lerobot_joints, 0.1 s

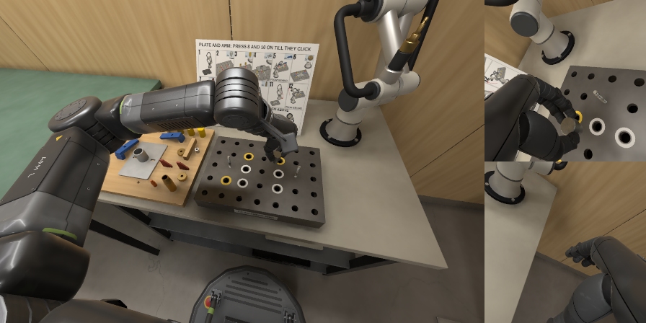R joints 65 114 -33 130 95 -70 37, 348 -423 241, 0 0 -100, 99 -17 0, 96, tips 15 -12 123, 21 106 124, 4 106 125, -13 107 122, -28 104 102. L joints 93 30 -75 118 65 -77 45, 451 -3 139, 0 0 -100, -74 67 0, 17, tips 15 -30 124, 24 -61 125, 6 -62 126, -10 -43 56, -22 -42 51. Torso joints 182. Base. Head 12 44. Camera 153 15 494, 58 15 -80, 20 -98 -4
{"right_j1.pos": 64.8, "right_j2.pos": 113.8, "right_j3.pos": -32.5, "right_j4.pos": 129.7, "right_j5.pos": 94.9, "right_j6.pos": -69.6, "right_j7.pos": 37.0, "right_grip.pos": 100, "right_thumb_x.pos": 15.0, "right_thumb_y.pos": -12.0, "right_thumb_z.pos": 123.1, "right_index_x.pos": 21.1, "right_index_y.pos": 105.6, "right_index_z.pos": 124.2, "right_middle_x.pos": 4.0, "right_middle_y.pos": 106.3, "right_middle_z.pos": 125.3, "right_ring_x.pos": -12.5, "right_ring_y.pos": 106.7, "right_ring_z.pos": 121.6, "right_little_x.pos": -28.1, "right_little_y.pos": 104.4, "right_little_z.pos": 102.2, "left_j1.pos": 92.9, "left_j2.pos": 30.5, "left_j3.pos": -74.5, "left_j4.pos": 118.1, "left_j5.pos": 65.0, "left_j6.pos": -76.7, "left_j7.pos": 45.1, "left_grip.pos": 17, "left_thumb_x.pos": 15.4, "left_thumb_y.pos": -29.5, "left_thumb_z.pos": 124.1, "left_index_x.pos": 24.1, "left_index_y.pos": -60.5, "left_index_z.pos": 125.2, "left_middle_x.pos": 6.0, "left_middle_y.pos": -61.8, "left_middle_z.pos": 125.6, "left_ring_x.pos": -10.1, "left_ring_y.pos": -43.2, "left_ring_z.pos": 55.5, "left_little_x.pos": -21.9, "left_little_y.pos": -41.6, "left_little_z.pos": 50.8, "t1.pos": 181.6, "forward.pos": 0.0, "left.pos": 0.0, "turn_left.pos": 0.0, "pan.pos": 12.0, "tilt.pos": 44.0}

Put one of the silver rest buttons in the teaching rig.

{"right_j1.pos": 64.7, "right_j2.pos": 113.7, "right_j3.pos": -32.2, "right_j4.pos": 129.8, "right_j5.pos": 94.9, "right_j6.pos": -69.7, "right_j7.pos": 37.2, "right_grip.pos": 100, "right_thumb_x.pos": 14.9, "right_thumb_y.pos": -12.0, "right_thumb_z.pos": 123.1, "right_index_x.pos": 21.1, "right_index_y.pos": 105.6, "right_index_z.pos": 124.3, "right_middle_x.pos": 3.9, "right_middle_y.pos": 106.3, "right_middle_z.pos": 125.3, "right_ring_x.pos": -12.6, "right_ring_y.pos": 106.7, "right_ring_z.pos": 121.6, "right_little_x.pos": -28.2, "right_little_y.pos": 104.3, "right_little_z.pos": 102.2, "left_j1.pos": 89.4, "left_j2.pos": 28.4, "left_j3.pos": -77.1, "left_j4.pos": 118.1, "left_j5.pos": 59.5, "left_j6.pos": -74.9, "left_j7.pos": 46.8, "left_grip.pos": 2, "left_thumb_x.pos": 16.4, "left_thumb_y.pos": -45.8, "left_thumb_z.pos": 119.0, "left_index_x.pos": 22.4, "left_index_y.pos": -52.4, "left_index_z.pos": 122.4, "left_middle_x.pos": 6.3, "left_middle_y.pos": -52.5, "left_middle_z.pos": 121.4, "left_ring_x.pos": -10.2, "left_ring_y.pos": -43.5, "left_ring_z.pos": 55.3, "left_little_x.pos": -21.5, "left_little_y.pos": -41.6, "left_little_z.pos": 50.7, "t1.pos": 181.5, "forward.pos": 0.0, "left.pos": 0.0, "turn_left.pos": 0.0, "pan.pos": 11.9, "tilt.pos": 44.0}
